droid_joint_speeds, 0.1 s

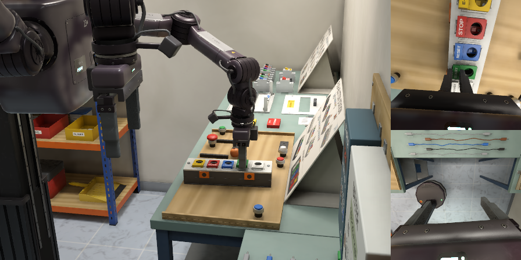R joints 3 138 -7 102 -74 46 104, 381 -483 427, 0 0 -100, 0 -100 0, 110. L joints 80 31 -102 77 -71 -5 134, 530 176 83, 0 0 -100, 3 100 1, 15. Torso joints 859. Base. Camera 612 -1199 711, -15 92 -35, 99 14 -4

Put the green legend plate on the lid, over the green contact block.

[0.00, 0.00, 0.00, 0.00, 0.00, 0.00, 0.00, 0.00, -0.03, -0.01, -0.01, -0.04, 0.04, -0.01, -0.03, 1.00, 0.000, 0.000, 0.000, 0.00]
